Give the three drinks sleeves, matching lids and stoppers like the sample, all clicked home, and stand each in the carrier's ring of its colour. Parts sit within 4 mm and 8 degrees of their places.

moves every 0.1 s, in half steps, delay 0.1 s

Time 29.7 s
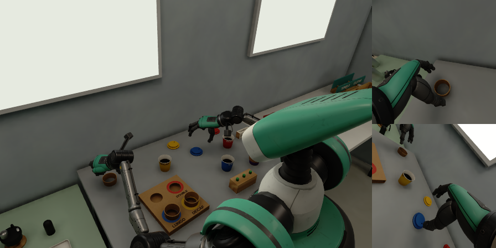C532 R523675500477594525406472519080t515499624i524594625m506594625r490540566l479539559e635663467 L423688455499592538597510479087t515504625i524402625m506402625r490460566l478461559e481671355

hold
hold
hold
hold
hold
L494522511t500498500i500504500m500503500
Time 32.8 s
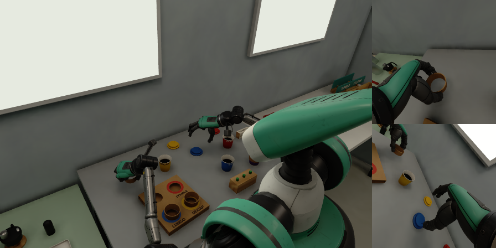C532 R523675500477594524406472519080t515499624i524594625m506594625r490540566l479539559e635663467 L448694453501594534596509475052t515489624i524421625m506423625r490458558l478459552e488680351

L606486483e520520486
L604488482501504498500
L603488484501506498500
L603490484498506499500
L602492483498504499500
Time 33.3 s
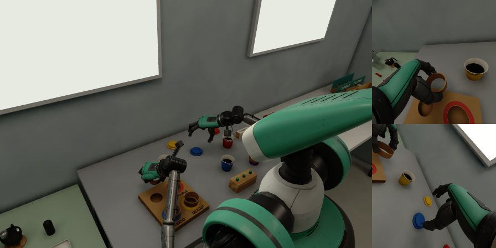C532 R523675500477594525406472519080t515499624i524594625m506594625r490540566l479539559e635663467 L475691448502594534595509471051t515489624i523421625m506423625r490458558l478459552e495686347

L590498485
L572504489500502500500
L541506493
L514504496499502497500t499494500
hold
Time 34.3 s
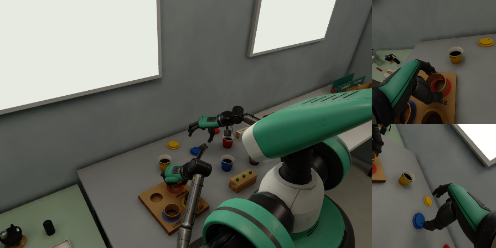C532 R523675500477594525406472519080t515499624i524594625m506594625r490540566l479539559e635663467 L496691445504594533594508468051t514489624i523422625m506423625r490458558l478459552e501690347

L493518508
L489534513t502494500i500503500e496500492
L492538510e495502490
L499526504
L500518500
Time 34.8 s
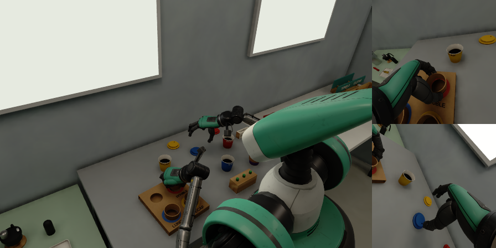C532 R523675500477594524406472519080t515499624i524594625m506594625r490540566l479539559e635663467 L494697447504594533594508468051t515488624i524421625m507423625r490458558l478459552e501690346

L500508500
L500504500
hold
hold
hold
R498514523493498491500 L500496500t500497500i500502500m500501500
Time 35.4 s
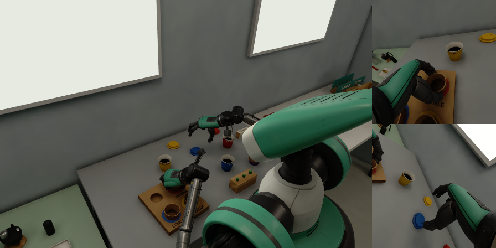C532 R523675500477594525406472519080t515499624i524594625m506594625r490540566l479539559e635663467 L494699447504594533594508468051t516488624i524421625m507423625r490458558l478459552e501690345

R495530545485496484500 Lt500501500i500501500m500501500
R492546559478492477500 L500496500i500499500m500499500
R492554559475492474500 Lt500501500i500498500m500498500
R494556553477492475500 L500496500t500502500i500497500m500497500
R495552543482492479500 L500490500t500503500i500497500m500497500
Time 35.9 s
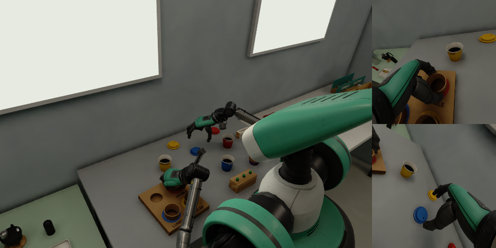C532 R522684510490599509402489518080t515499624i524594625m506594625r490540566l479539559e624663471 L494698447504594533594508468054t515490624i524420625m507421625r490458558l478459552e501690346

R498534525490496488500 L500466500t500508500i500491500m500490500r500501502l500501502
L495442496499502502500t500511500i500488500m500486500r501503503l501502503
L469432485498504506500t500507500i500490500r500501506l501502503
L442434473496506511500l501502503
R500498500500500500500 L422442464495508513500l500500502
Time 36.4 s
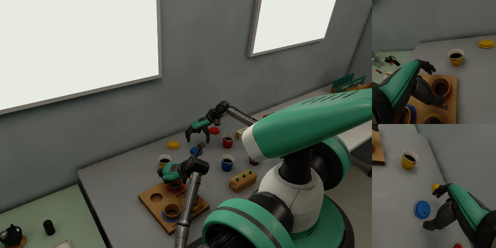C532 R522691515500600500401500515080t515499624i524594625m506594625r490540566l479539559e616663472 L492688446502594533594509467078t515501625i524407625m507407625r490460561l479461555e499688349

L416448462495510513500r500500502l500500502e448474469
L414454461495510515500r500500502l500500502e448472462
R500500500 L414454461495510515500
L415456459495510515500r500500501l500500501
L415458459495510515500
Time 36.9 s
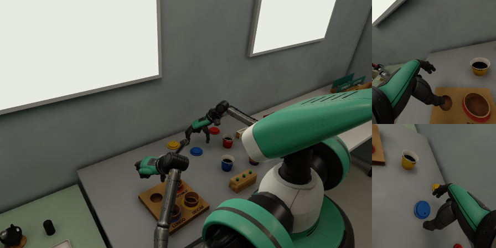C532 R522691515500600500401500515080t515499624i524594625m506594625r490540566l479539559e616663472 L470675436493595529589519458080t515501624i524406625m507406625r490460565l478462559e486682341

L413460458492510516500
L413460458492510516500
L412458460495510515500
L412460460495510515500e471466456
L411462458495508515500
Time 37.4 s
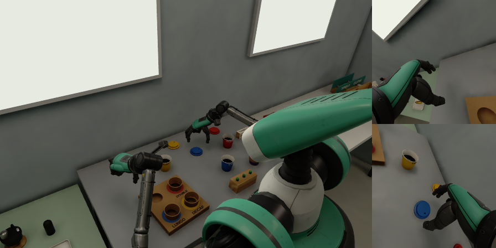C532 R522691515500600500401500515080t515499624i524594625m506594625r490540566l479539559e616663472 L447664426482595524581529449080t515501624i524406625m507406625r490460566l478461559e478674331

L413466458495508513500
L424476462496508511500
L439486470497506509500
L464494483
hold
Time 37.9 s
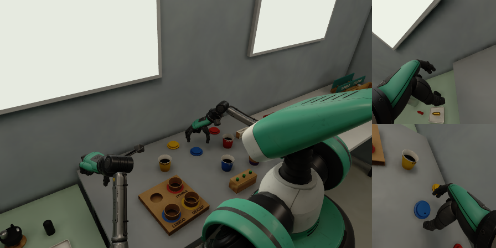C532 R522691515500600500401500515080t515499624i524594625m506594625r490540566l479539559e616663472 L426657416473594522573535442080t515501624i524406625m507406625r490460566l478461559e473667322

hold
hold
hold
R496526499t500505500i500497500m500497500
R492554497t500511500i500491500m500491500
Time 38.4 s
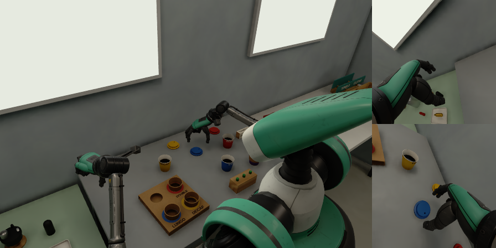C532 R522691515500600500401500515080t515499624i524594625m506594625r490540566l479539559e616663472 L424656415472594522573535442080t515501624i524406625m507406625r490460566l478461559e472667321

R492566497t500514500i500488500m500488500
R494556500t500514500i500488500m500488500
R498544499t500511500i500488500m500488500
R501532498t500504500i500498500m500499500r500500499
R501518498t500505500i500499500m500499500r500500497l500500498
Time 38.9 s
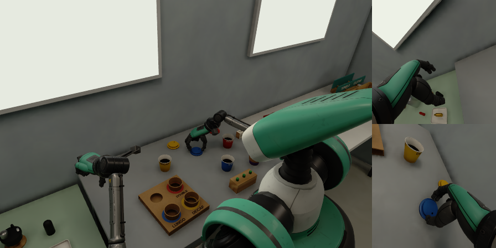C532 R521705515500600500401500515048t515516624i524579625m506579625r490540566l479539559e615667470 L424656415472594522573535442080t515501624i524406625m507406625r490460566l478461559e472667321

Rt501508500
Rt501510499i500496499m500498500r500500497l500500497
Rt501511498i500494499m500496500r500500497
Rt501512498m500495500r500500497l501501498
Rt501513498i499494500r500500497l501501498
Rt501514498m500495500r500500497l501501498
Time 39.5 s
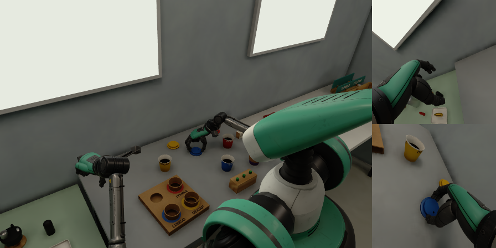C532 R521706515499600500401499515047t515516624i524578625m506578624r490540561l479539556e615667469 L424656415472594522573535442080t515501624i524406625m507406625r490460566l478461559e472667321

hold
Rr500501497l500500498
hold
R503506499
R508486496497498497500r499501499l500501499
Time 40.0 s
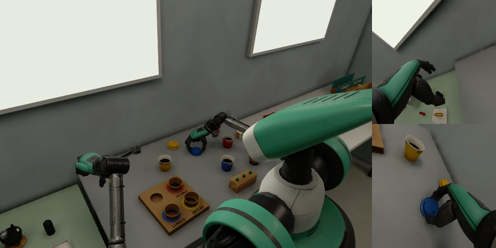C532 R521706515499600500401499515047t515516624i524578625m506578624r490541557l479540552e615667469 L424656415472594522573535442080t515501624i524406625m507406625r490460566l478461559e472667321

R517460493496494499500
R540436482494488500500
R566432468490482499500t501512498i499492499m500494499r500501499l500501499
R582436461486478497500
R589442459485476499500
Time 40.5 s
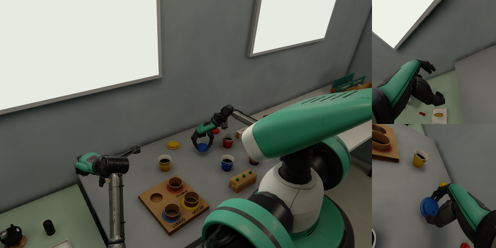C532 R530694510500600495400500505047t515517624i524579626m506579625r490542556l478542551e622664471 L424656415473594522573535442080t515501624i524406625m507406625r490460566l478461559e472667321

R589446459485476499500
R587452459485478499500
R579464462488480498500
R566478468490484499500
R539490480
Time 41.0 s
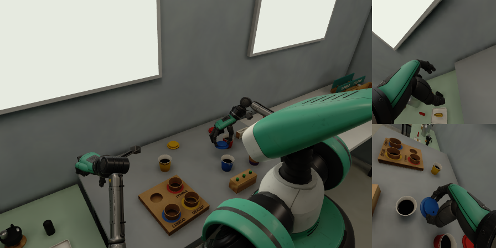C532 R552682499502599486401500486047t515517624i524579626m506578625r490542556l478542551e640655469 L424656415473594522573535442080t515501624i524406625m507406625r490460566l478461559e472667321

R515498493496496499500
R503500499
hold
hold
hold
R501518473
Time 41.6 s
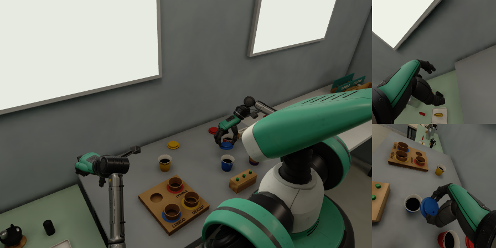C532 R555681498503599483401500483047t515517624i524579626m506578625r490542556l478542551e644653467 L424656415472594522573535442080t515501624i524406625m507406625r490460566l478461559e472667321

R501536445
R504536442
R505522457
R506512472
R503506480
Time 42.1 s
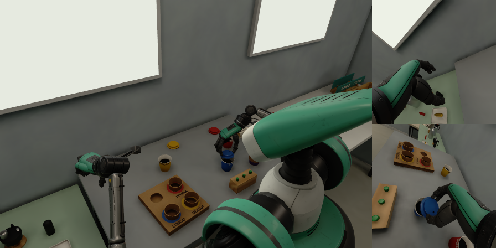C532 R556688488503599484401500483047t515517624i524579626m506578625r490542556l478542551e650653463 L424656415472594522573535442080t515501624i524406625m507406625r490460566l478461559e472667321

R502502482504500501500
R503504484512500502500
R503506486522500504500
R502506488526500505500
R502504494518500504500t500512498i499493499r500501500
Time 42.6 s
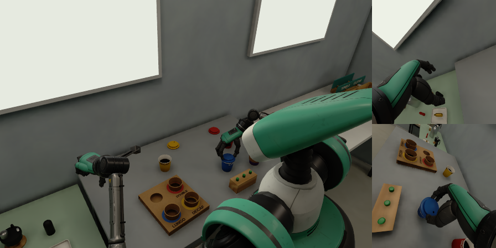C532 R556689483502600492401500483047t515517624i524579626m506578625r490542556l478542551e654654460 L424656415472594522573535442080t515501624i524406625m507406625r490460566l478461559e472667321

R499506502
R499514504501500498500
R499522502499500496500
R501534503498500493500
R501544503496500492500
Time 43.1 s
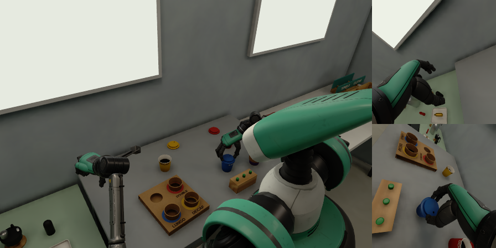C532 R556691483500600500401500484047t515516624i523578625m506578624r490543556l478542551e655655458 L424656415472594522573535442080t515501624i524406625m507406625r490460566l478461559e472667321

R503546503
R505544504496500492500
hold
hold
R508544503497500490500
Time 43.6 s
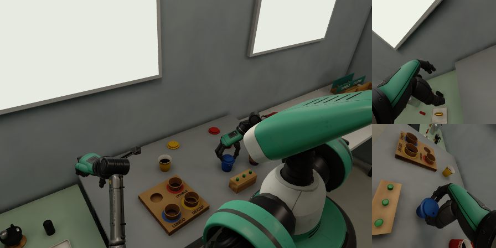C532 R555691483500600500401500484047t515514624i523576624m506576623r490543556l478542551e654655459 L425656414472593522573535442080t515501624i524406625m507406625r490460566l478461559e473667321

hold
hold
hold
hold
R508530503498500493500
